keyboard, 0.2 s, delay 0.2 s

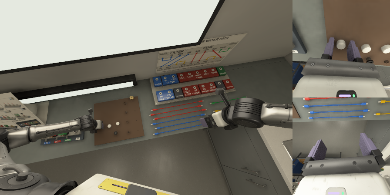R 307 505 93, -4 100 8, 94 1 33, 94. L -340 808 90, 0 100 0, 99 0 13, 38. Base. Head 12 69. Camera 837, 0 93 36, 100 0 0

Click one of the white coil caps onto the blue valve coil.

L> x38
